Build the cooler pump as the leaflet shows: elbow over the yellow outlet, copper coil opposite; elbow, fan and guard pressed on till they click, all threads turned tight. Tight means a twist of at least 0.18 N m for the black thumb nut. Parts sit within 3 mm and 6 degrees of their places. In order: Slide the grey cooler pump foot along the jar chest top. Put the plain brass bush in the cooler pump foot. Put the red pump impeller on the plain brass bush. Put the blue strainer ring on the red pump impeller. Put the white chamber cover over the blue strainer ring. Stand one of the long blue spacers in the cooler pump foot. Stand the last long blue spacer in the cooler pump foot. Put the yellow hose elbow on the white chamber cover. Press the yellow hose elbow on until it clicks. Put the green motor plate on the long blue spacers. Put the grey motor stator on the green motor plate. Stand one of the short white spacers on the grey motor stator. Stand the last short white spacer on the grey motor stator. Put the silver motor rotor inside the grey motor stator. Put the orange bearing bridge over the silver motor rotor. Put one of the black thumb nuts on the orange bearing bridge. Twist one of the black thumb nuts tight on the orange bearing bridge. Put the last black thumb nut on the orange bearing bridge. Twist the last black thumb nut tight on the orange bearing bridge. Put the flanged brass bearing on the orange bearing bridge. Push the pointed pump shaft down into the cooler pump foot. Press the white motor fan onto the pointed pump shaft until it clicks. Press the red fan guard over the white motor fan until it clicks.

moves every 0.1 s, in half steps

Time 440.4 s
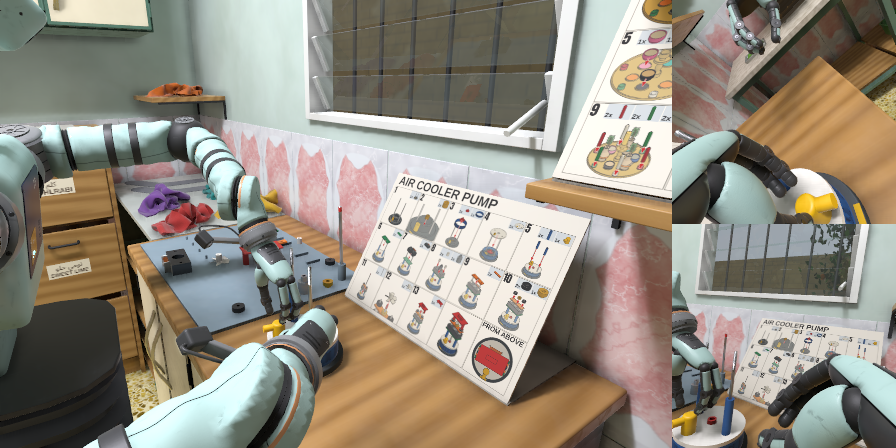C518 R489575363477566572571461559012t513527604i518552606m504552605e422566280 L477591409500600500426500568024t513479604i518443605m503442605e422530486

Lt500497500i500505500m500504500
Li500505500m500504500
Lt500497500i500505500m500504500
Lt500497500i500505500m500504500
Lt500497500i500505500m500504500
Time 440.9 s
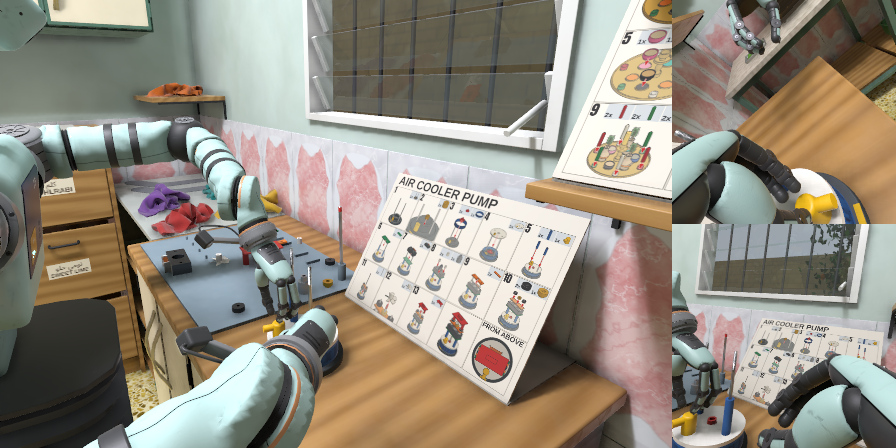C518 R489575363477566572571461559012t513527604i518552606m504552605e422566280 L477591409500600500426500568014t513476604i518450606m503448605e422530486

Lt500497500i500506500m500505500
Lt500497500i500506500m500505500
Lt500497500m500505500
Lt500496500i500503499m500505500
Lm500504500
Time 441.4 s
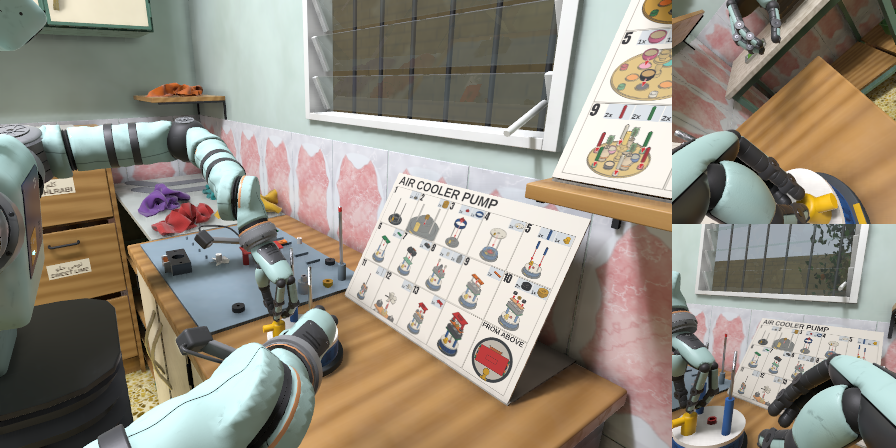C518 R489575363477566572571461559012t513527604i518552606m504552605e422566280 L477591409500600500426500568002t513471604i518458606m503455605e422530486

Lt500496500i500501500
Lt500496500
Lt500496500
Lt500496500
Lt500496500
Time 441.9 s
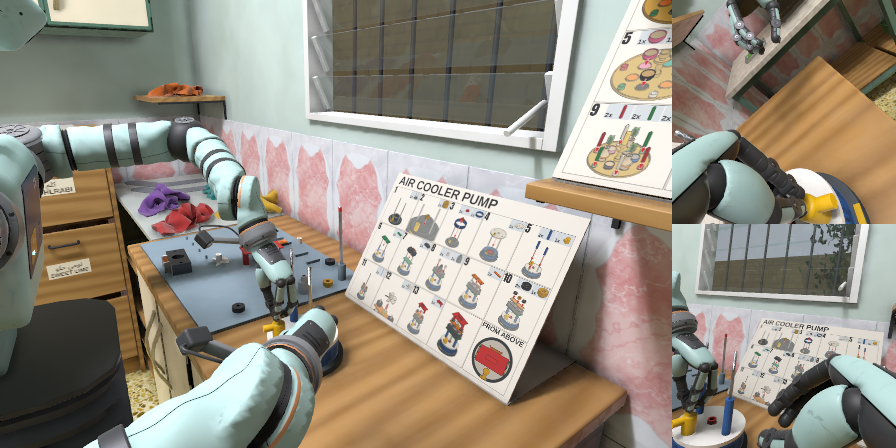C518 R489575363477566572571461559012t513527604i518552606m504552605e422566280 L477591409500600500426500568000t513467604i518457606m503458605e422530486

L497498500t500493498i499506498m501503499
L497502500t502483492i498513494m501506497
L497506500t501490496i499508497m500503498
L497506500t501498499i499502499m500501500
L496506501t501499500m500500501
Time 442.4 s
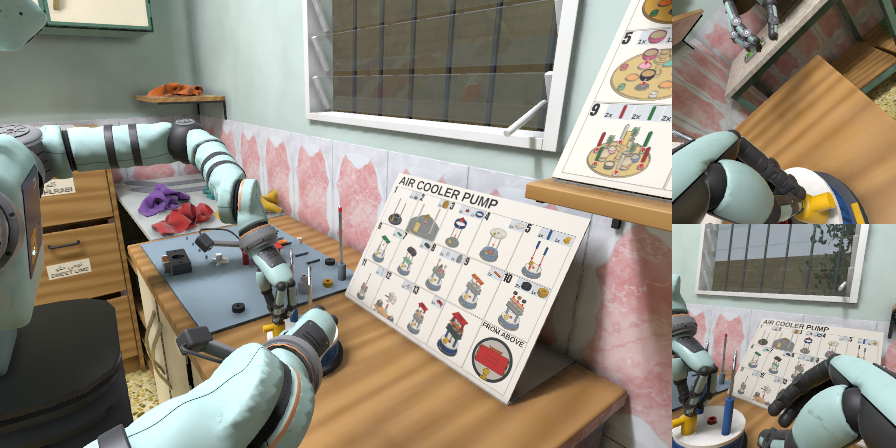C518 R489575363477566572571461559012t513527604i518552606m504552605e422566280 L477593409500600500426500568000t512464604i519459605m503459604e422531486

L496506501i499502499m500501500
L497510503t501493497i499505498m500501499
L499514501t503482492i499512494m500505497
L499516501t504473485i498518490m501508495
hold
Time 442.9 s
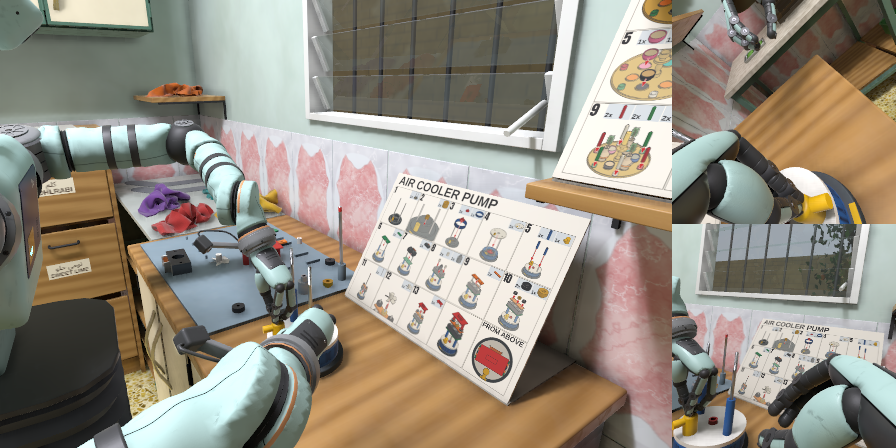C518 R488575363477566572571461559012t513527604i518552606m504552605e422566280 L476593409500600500426500568000t510464603i516461604m503461604e422532486

hold
Lt506476487
Li498514492
hold
L501504501
L501494501i498514492
L501486501
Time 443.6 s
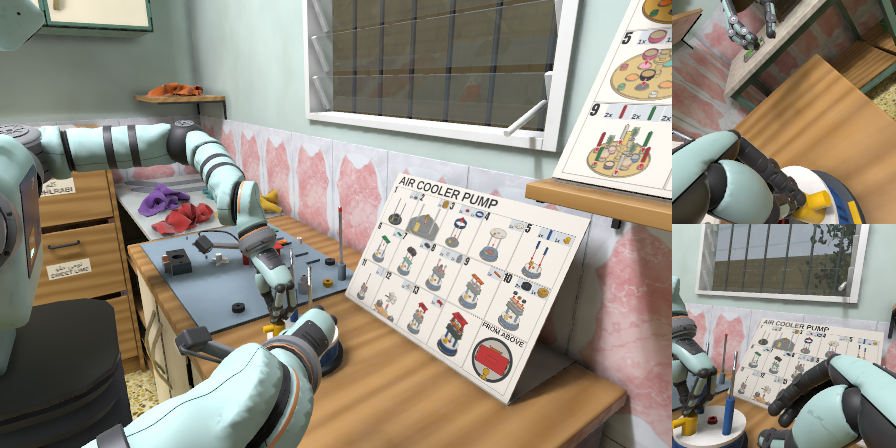C518 R489575363477566572571461559012t513527604i518552606m504552605e422566280 L477593409500600500426500568000t511460602i518463604m502461604e422531486

L497478500
L493482501t506478488
hold
hold
Lm502507496
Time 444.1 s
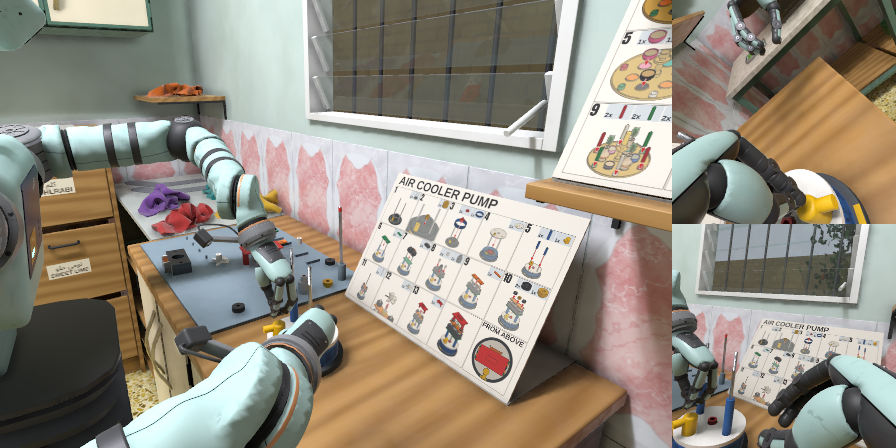C518 R489575363477566572571461559012t513527604i518552606m504552605e422566280 L476591409500600500426500568000t510460602i517463604m502461604e422530486

hold
Lt504485493i499510495m502505498
L497486500t502493496i500505498m500502499
L497468500t501501499i501499500m499500500
L496448501t500503500i501498501m499499501
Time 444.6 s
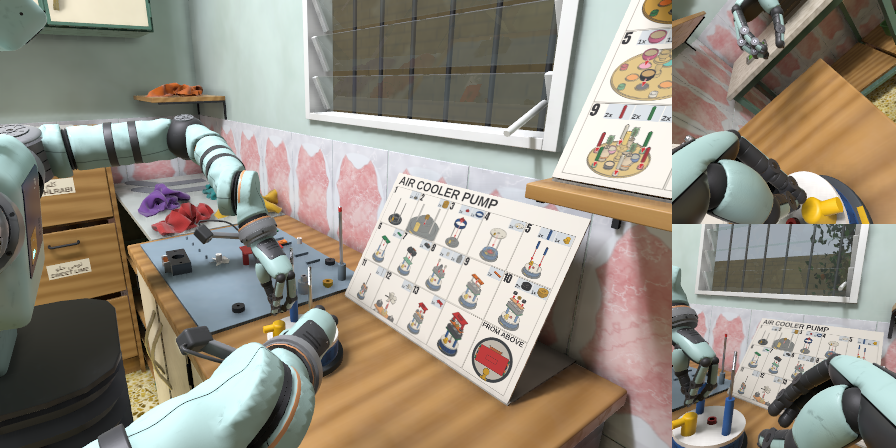C518 R489575363477566572571461559012t513527604i518552606m504552605e422566280 L477588409500600500426500568000t511461602i519461604m503460605e422528486

L496430501i500498501m499499501
L497420500t500502500
L497418500
L499426501
L497440500i501500500
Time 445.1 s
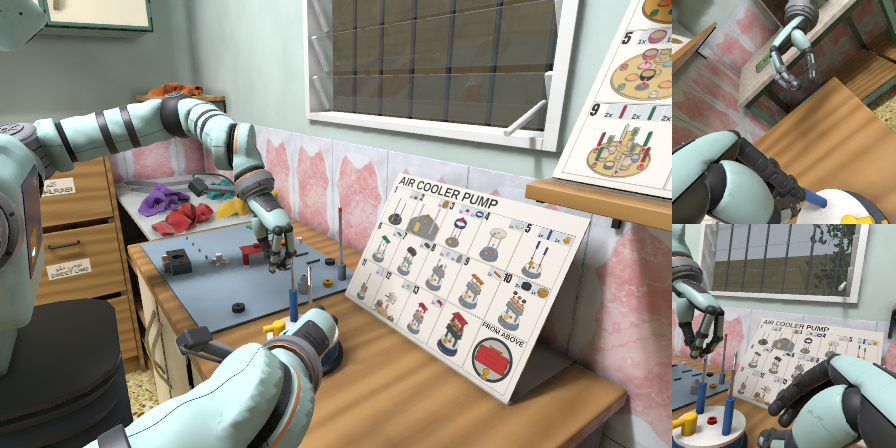C518 R489575363477566572571461559012t513527604i518552606m504552605e422566280 L477568409500600500426500568000t511463602i519459605m502459605e420516487

L496460501
L497482503
hold
Li500499500
hold
Lt500502501i500497501
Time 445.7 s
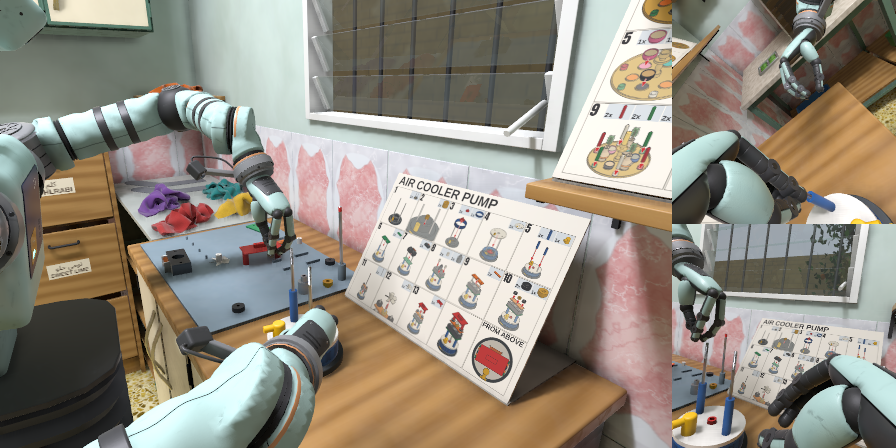C518 R489575363477566572571461559012t513527604i518552606m504552605e422566280 L477563409500600500426500568000t511464602i519461604m502459605e419514487

Lt500509503i501484504m501505494
Lt498527504i500467504m502510480
Lt498536502i497459500m503507467
Lt500535499i497467497m501500468
Lt502523497i497480496m500495478
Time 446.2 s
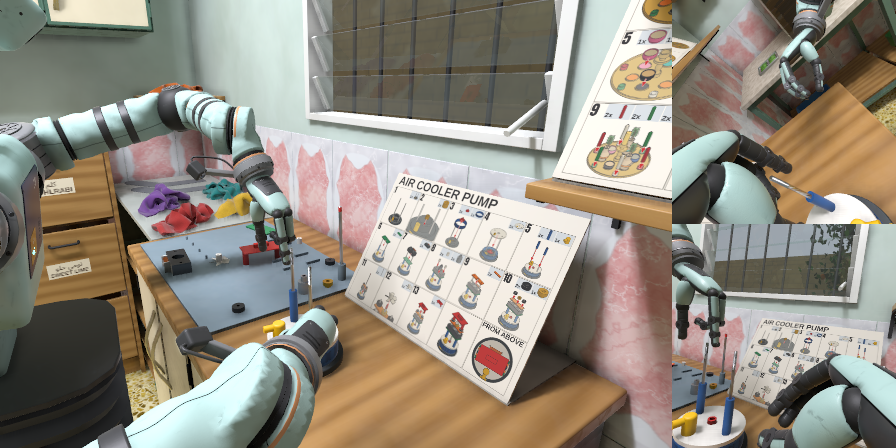C518 R489575363477566572571461559012t513527604i518552606m504552605e422566280 L477563409500600500426500568040t509497606i518421607m505468573e419514487

Lt503513498i496490497
L497496500t501507498m500498496
Lt501504499i497498499
hold
L494488508t501492500i498505501e496488501
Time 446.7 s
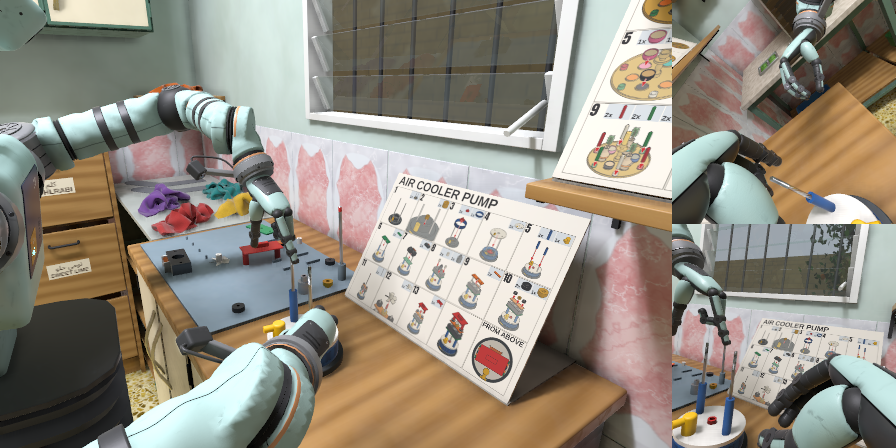C518 R489575363477566572571461559012t513527604i518552606m504552605e422566280 L477563409500600500426500568061t512511603i514411604m505463563e419514486

L493474521500498500500t501487497i499511498e489480511
L490476544497490500500t501486492i500512494
L485498571494480500500t500494494i500509490
L481514589494476500500t500497495i500502494
L479520599496474501500t500497498i500501500m500500499
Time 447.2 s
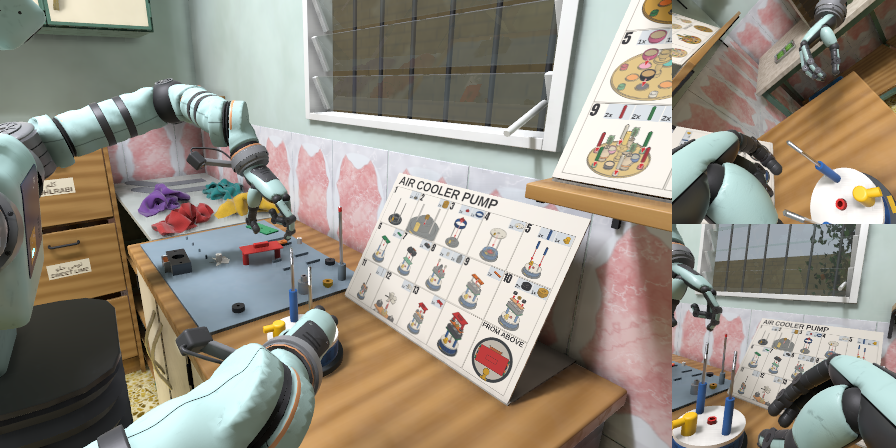C518 R489575363477566572571461559012t513527604i518552606m504552605e422566280 L474562423500600497418502558039t513496597i513426597m505463563e411511498

L478520600496474501500t498499498i500500499
L478522600496474501500t500500499
L478522600494474503500
L478522600493476501500
L478522600494476500500
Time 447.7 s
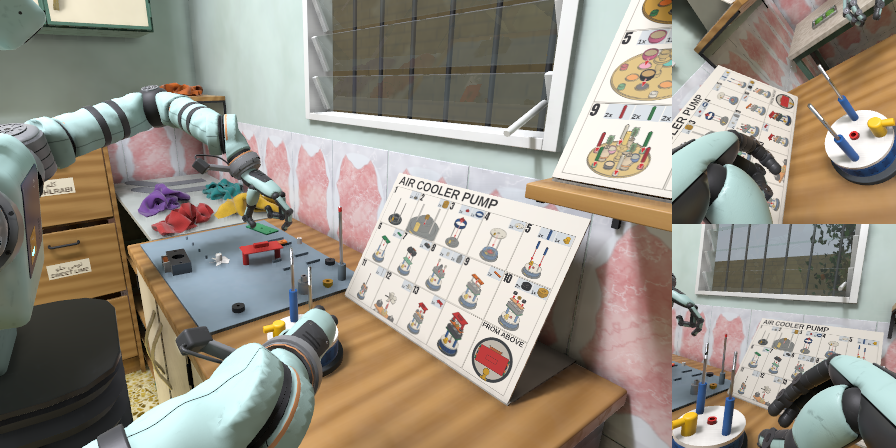C518 R489575363477566572571461559012t513527604i518552606m504552605e422566280 L469568451501600491407504536038t513495595i513426596m505463562e395515516

L479522602496474501500
L481522600496474501500
L479522599496474501500
L478522600496474501500
L478520600494474500500e440508522
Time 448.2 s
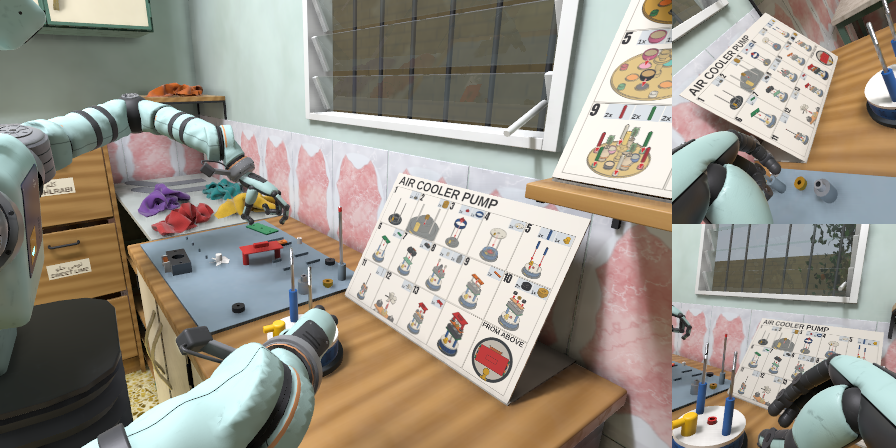C518 R489575363477566572571461559012t513527604i518552606m504552605e422566280 L464575479503599486401505511038t513495595i513426596m505463562e377519526

L479520599494476500500e446504516
L479522599496476501500
L479522602496474501500
L479522599494474500500
L479522599494474500500
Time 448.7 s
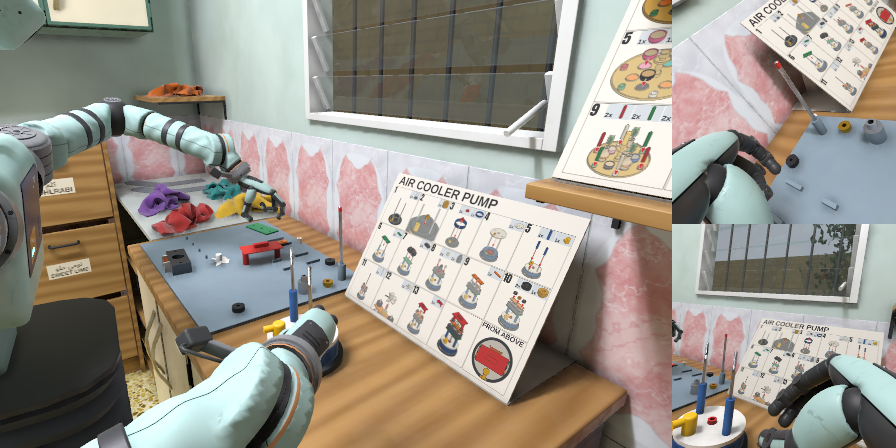C518 R489575363477566572571461559012t513527604i518552606m504552605e422566280 L459582506507598482401504487038t513495595i513426596m505463562e363521529

L479520599496474501500
L479520599496474501500
L479522599494474500500
L478522600494474500500
L478522600496474501500
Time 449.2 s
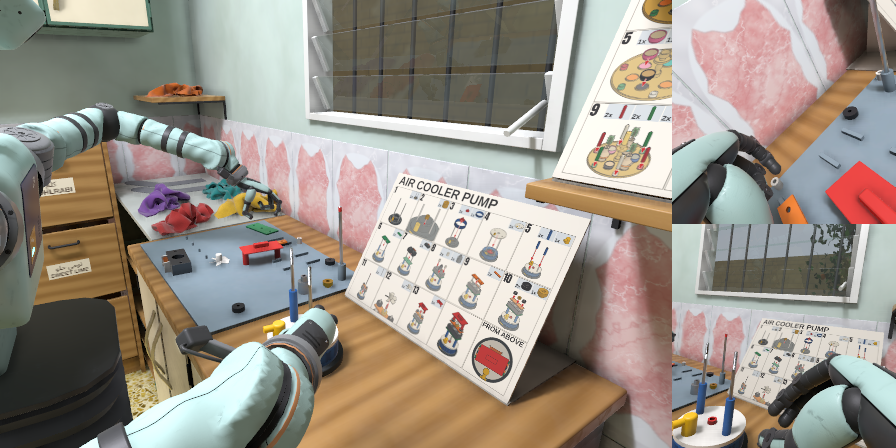C518 R489575364477566572571461559012t513527604i518552606m504552605e422566280 L453589534511597478407502463038t513495595i513426596m505463562e356525531

L479522599497474500500e501510501
L481520597497474500500
L481520597494474500500
L479522599494474500500
L479522599496474501500
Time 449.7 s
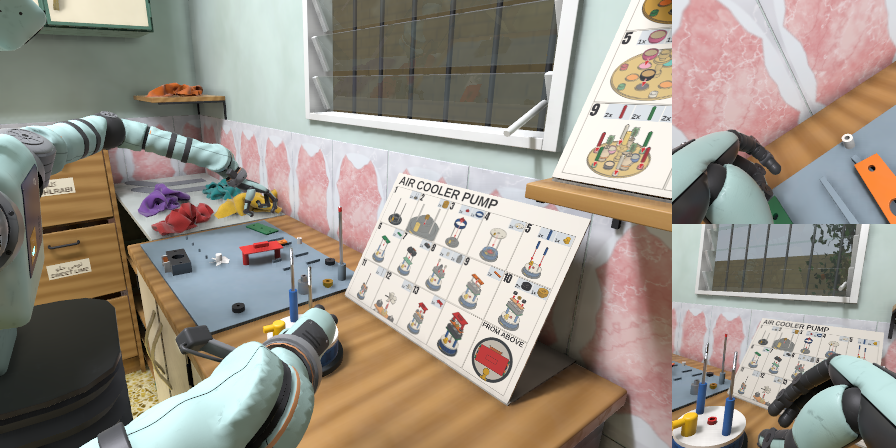C518 R489575364477566572571461559012t513527604i518552606m504552605e422566280 L449595559515596476418499443038t513495595i513426596m505463562e358530531

L481520595497474500500
L484524578497478500500
L490532549500486500500
L494528523
L500510506500498500500
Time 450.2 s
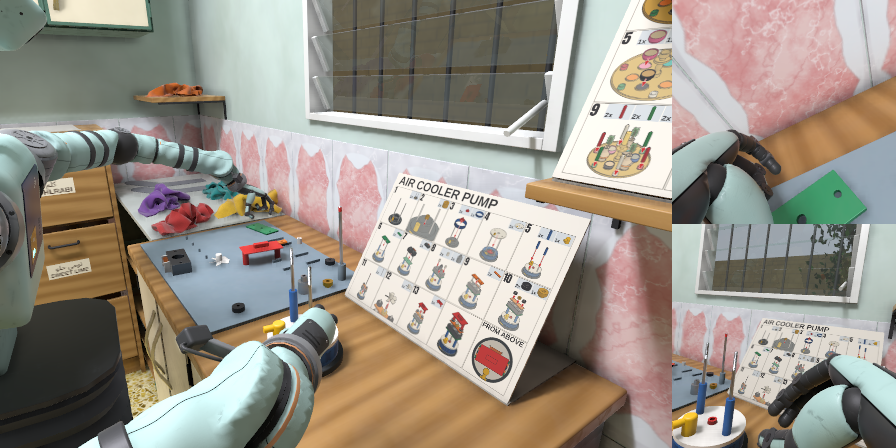C518 R489575364477566572571461559012t513527604i518552606m504552605e422566280 L445603579519595476429496429038t513495595i513426596m505463562e364540530

L500500500
hold
hold
hold
hold
L500496494
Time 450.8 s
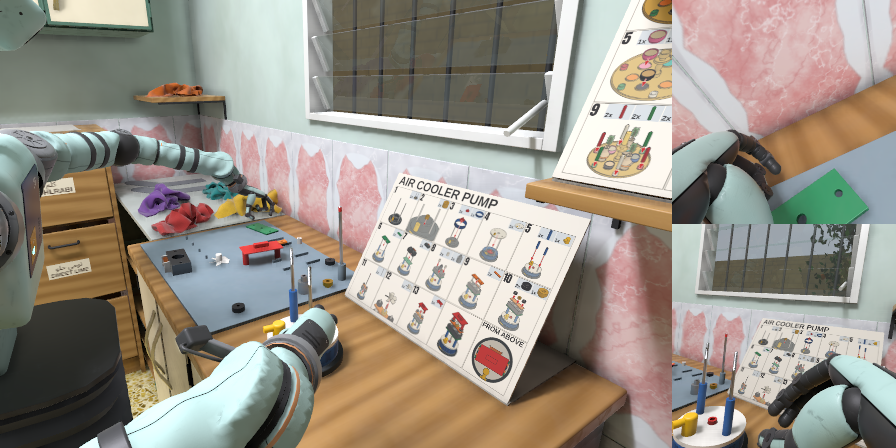C518 R489575364477566572571461559012t513527604i518552606m504552605e422566280 L445603580519595475430496429038t513495595i513426596m505463562e365540530

hold
hold
hold
L497516500
L499536501501500499500
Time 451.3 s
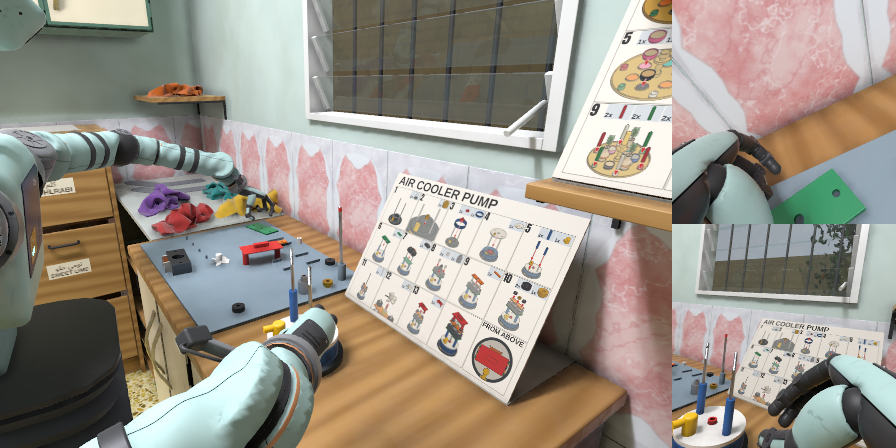C518 R489575364477566572571461559012t513527604i518552606m504552605e422566280 L445605579519595476430496429038t513495595i513426596m505463562e365541530

L499542501
L496538501t500498497i500503497
L497526500t500498500i500502500
L499510499t500495500i500505500m500500499
L499504499t500499499i500500499m500500501
